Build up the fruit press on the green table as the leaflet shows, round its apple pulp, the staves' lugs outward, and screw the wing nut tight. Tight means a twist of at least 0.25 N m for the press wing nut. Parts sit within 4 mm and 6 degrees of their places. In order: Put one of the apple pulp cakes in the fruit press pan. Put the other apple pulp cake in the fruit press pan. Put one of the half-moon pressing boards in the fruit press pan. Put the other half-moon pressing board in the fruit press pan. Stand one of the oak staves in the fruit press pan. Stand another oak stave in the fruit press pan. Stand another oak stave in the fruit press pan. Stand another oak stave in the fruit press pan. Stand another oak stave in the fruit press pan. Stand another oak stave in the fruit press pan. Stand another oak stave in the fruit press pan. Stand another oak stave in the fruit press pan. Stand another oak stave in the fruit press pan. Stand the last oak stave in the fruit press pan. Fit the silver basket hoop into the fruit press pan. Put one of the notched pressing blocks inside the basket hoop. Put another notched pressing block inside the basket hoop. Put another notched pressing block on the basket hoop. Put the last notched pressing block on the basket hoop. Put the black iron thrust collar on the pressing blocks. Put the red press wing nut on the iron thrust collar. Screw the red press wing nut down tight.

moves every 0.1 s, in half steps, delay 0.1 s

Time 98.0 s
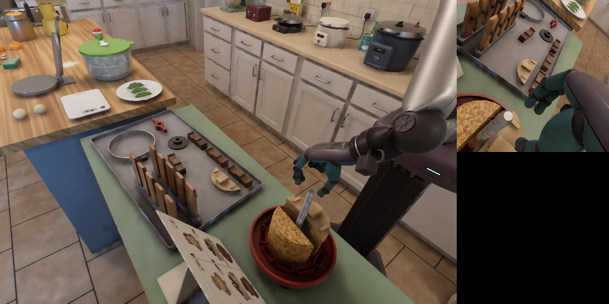C541 R550607349494600495424499564038t515520625i524574625m506574625r490540566l478538559e606491385

R443536559500402500500r500501500
R447546557500404500500e481506552
R453550555500408498500e454518572
R455552554500410498500e437534598
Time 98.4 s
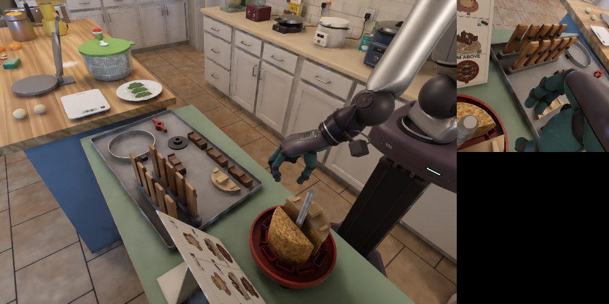C541 R540612358496600493401498515038t515520625i524574625m506574625r490540566l478539560e609490394

R455550554500410498500e427550625
R451552557500408498500
R445552559500402500500
R441554562498398500500
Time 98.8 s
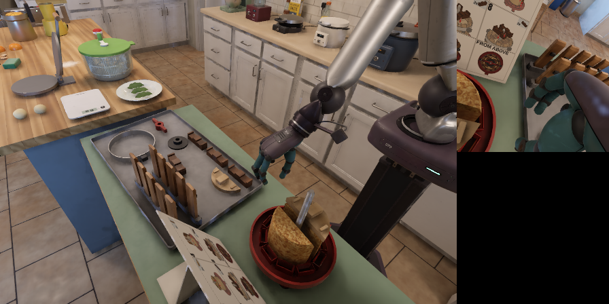C541 R533620366502600493407500464038t515520625i524574625m506574625r490540566l478539560e599496411

R438556564498396500500
R438558566498396500500e428614595
R438560566500396500500
R440560564500396500500
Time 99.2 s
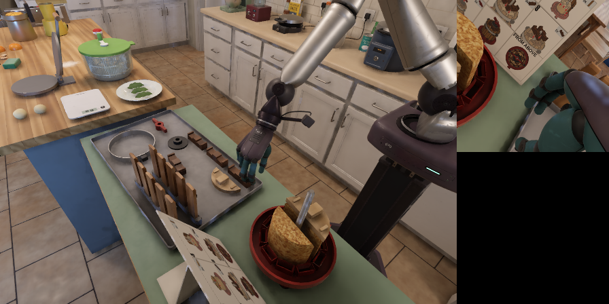C541 R523629376506600495442500418038t515520625i524574625m506574625r490540566l478539560e587512432

R442560564500394500500
R443560561500394500500
R443560561500396500500
R443558559502396500500
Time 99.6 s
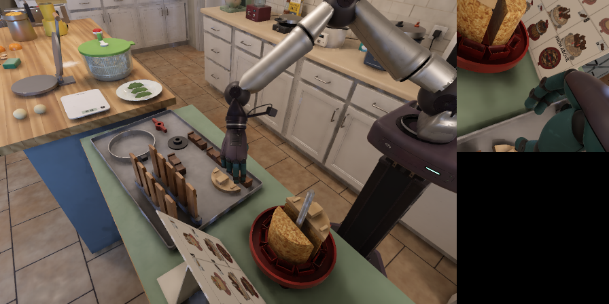C541 R512639387507600499499499400038t515520625i524574625m506574625r490540566l478539560e574532437

R443556559502396500500
R451552553502406500500
R462546544502422500500
R475532530502446500500
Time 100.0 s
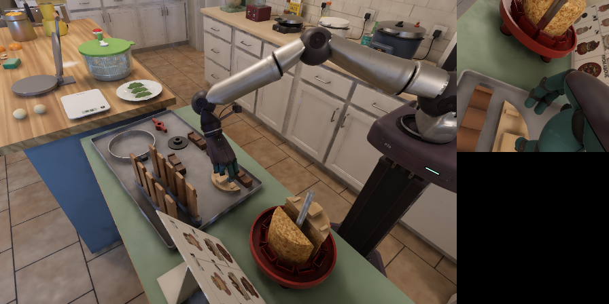C541 R502650397506600503557500418038t515520625i524574625m506574625r490540566l478539560e559560425

hold
R496504504
hold
hold
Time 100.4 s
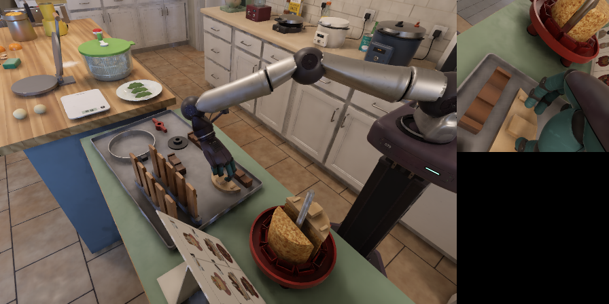C541 R500652399505600504567500425038t515520625i524574625m506574625r490540566l478539560e557566421

hold
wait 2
R504498498
R506498495
hold
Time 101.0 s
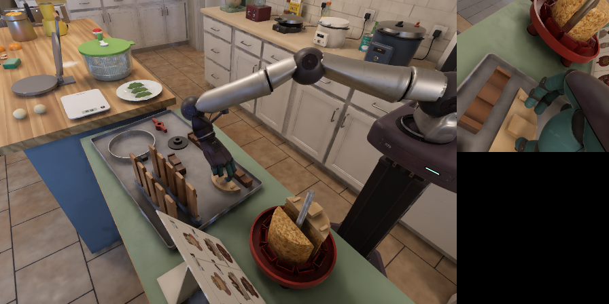C541 R500652399505600505567500426038t515520625i524574625m506574625r490540566l478539560e557566420

hold
hold
R502498500
R500510498
R498522496500502502500
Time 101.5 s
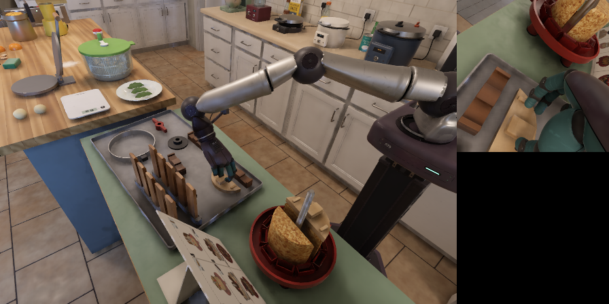C541 R501652399505600505567500425038t515520625i524574625m506574625r490540566l478539560e557566420

R498532496
R500536498
R502526500
hold
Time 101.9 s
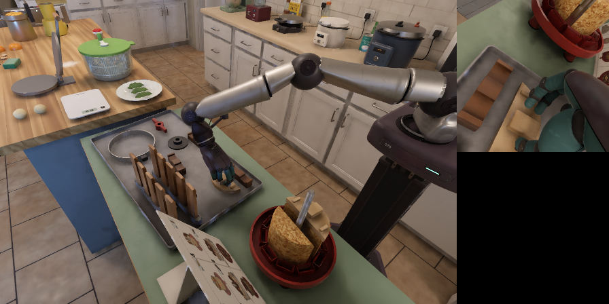C541 R500658398505600505566500425038t515520625i524574625m506574625r490540566l478539560e556570419

hold
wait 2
Rt500506499i500496500m500496500
hold
Rt500505500i500496501m500496501
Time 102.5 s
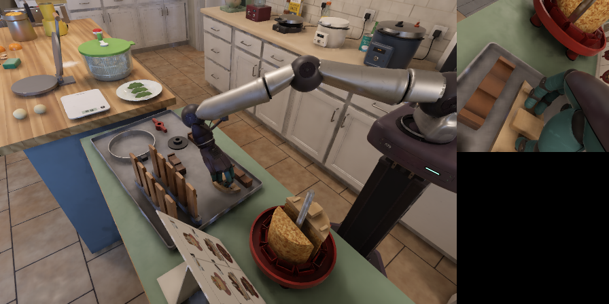C541 R500658398505600505566501425036t515522625i524573625m506573625r490540566l478539560e556571419

Rt500503500i500496500m500496500
Rt500503500i500495500m500495500
Rt500504500i500494500m500495500
Rt500501500i500495500m500495500
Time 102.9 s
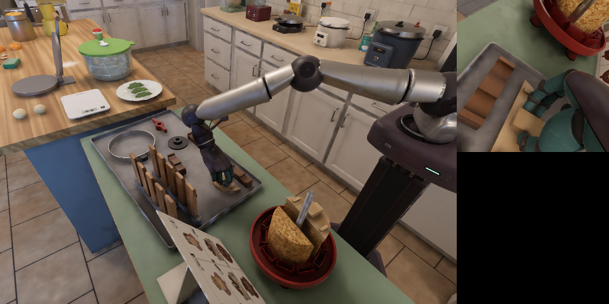C541 R500658398505600505566501425025t515527624i524567625m506567625r490540566l478539560e556571419

Rt501505499i499498499m500498499
Rt502515496i499495498m500495497r500500498l501500498
Rt503525492i498491497m500491496r500500497
R504490500t502525491i498488496m500489495r500500497l501500497
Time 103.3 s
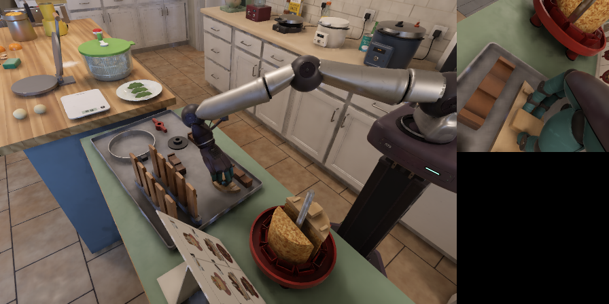C541 R500658398505600505566501425022t515528624i524565625m506565625r490541565l478539559e556571419

R504472500t502525491i498487496m499488495r500500497
R502454500r500500497l501500498
R502444500r500500497l500500498
R502450500r500500497l500500498
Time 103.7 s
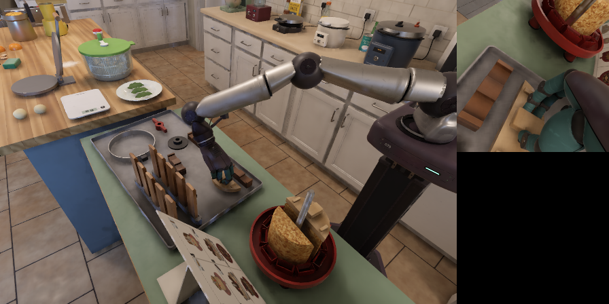C541 R500654398504600505566501425020t515530624i523565625m506565625r490540561l479539556e557566420

R504466500
Rr500501497l500501498
hold
hold
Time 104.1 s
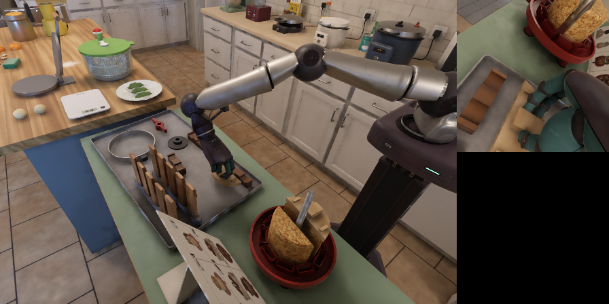C541 R500649399504600505566501425020t515530624i523565625m506565625r490540559l479540553e557564421

Rr500501499l500501498
R506494495
R521476484500502500500
R539452470500504500500r499501499
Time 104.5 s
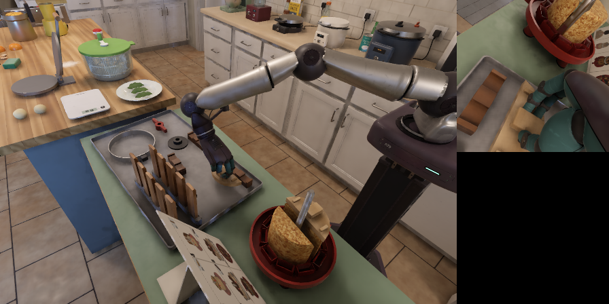C541 R500649398505600505566501425020t515530624i523565625m506565625r490542557l478541551e557563421

R561424446500506500500
R575406425500506498500
R578396404500506498500
R572394393500506498500
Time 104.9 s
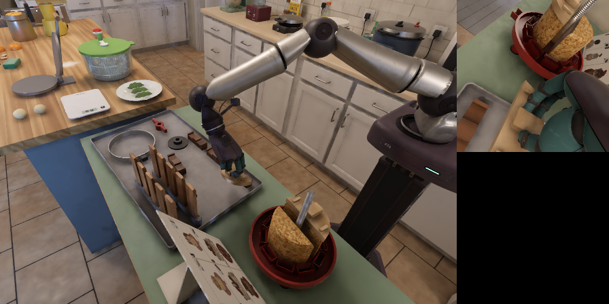C541 R509637389505600505564501423020t515530624i523565625m506565625r490542556l478541551e561548424

R564396386500506498500
R557402380500508498500
R553426375500508500500
R552450367500508500500
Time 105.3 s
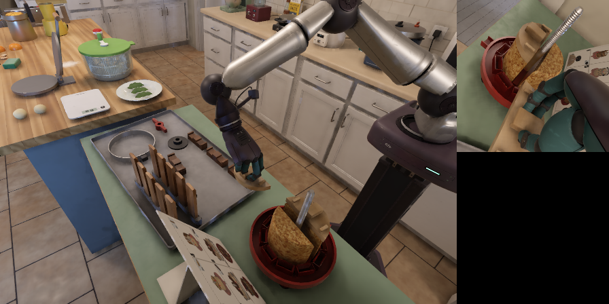C541 R519621370506600505561500421020t515530624i523565625m506565625r490542556l478541551e567532421

R553474357500508498500
R554488350500510498500
R561496360500510498500
R567500379500512500500
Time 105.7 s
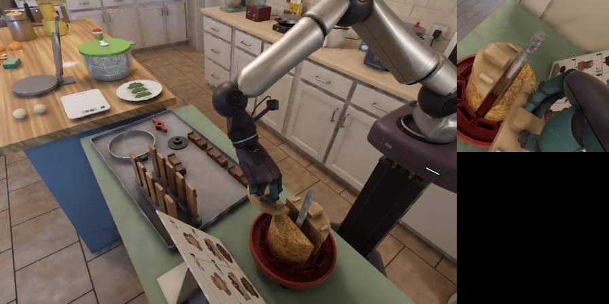C541 R528616344507600505556501417020t515530624i523565625m506565625r490542556l478541551e568525409

R571506417500510500500t501524492r500501500
R566510452500510500500
R548510479
hold
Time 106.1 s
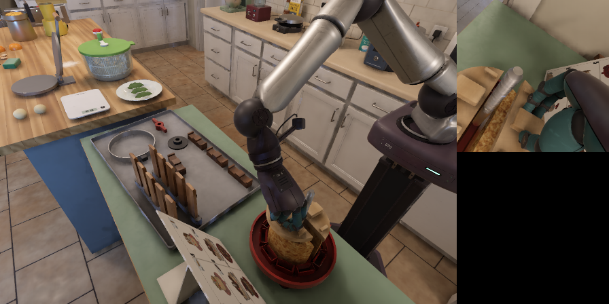C541 R538618333508600506552501414020t514530624i523565625m505565625r490543556l478541551e570521406

R510502499
hold
hold
hold
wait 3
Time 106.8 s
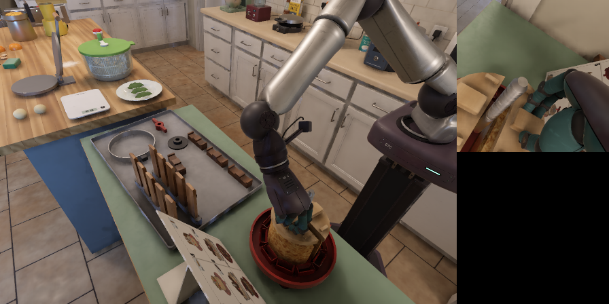C541 R539618332508600505551501414020t514530624i523565625m505565625r490543556l478541551e570521406

R500498504
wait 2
Rt503524491
R502500500
R504500500
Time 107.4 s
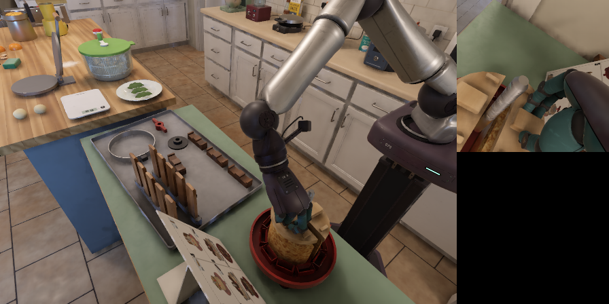C541 R539618333508600505551501414020t514530624i523565625m505565625r490543556l478541551e570521406

R509508505
R515518509500502500500
R513524509
R509526505
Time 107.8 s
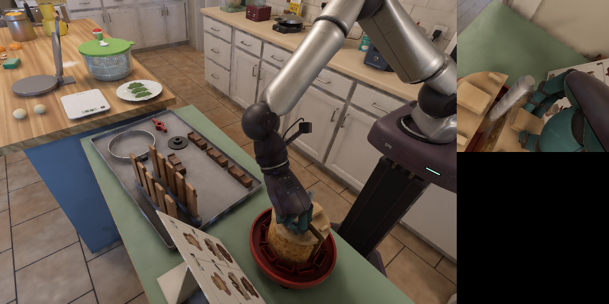C541 R540620333508600505551501414020t514530624i523565625m505565625r490543556l478541551e570521406

R504518504
hold
hold
hold
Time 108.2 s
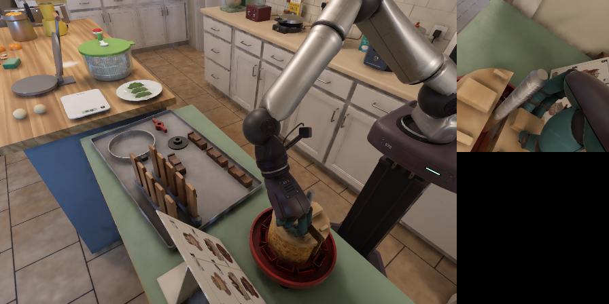C541 R540623334508600505550501414020t514530624i523565625m505565625r490543556l478541551e569523407

hold
Rt502512496i499493498m500494498
Rt500501500i500499500m500499500
Rt500498500i500502500m500502500
Rt500497500i500505500m500504500
R502500500t500494500i500507500m500507500r500499502l500499501
Rt501494500r500500504l501498505
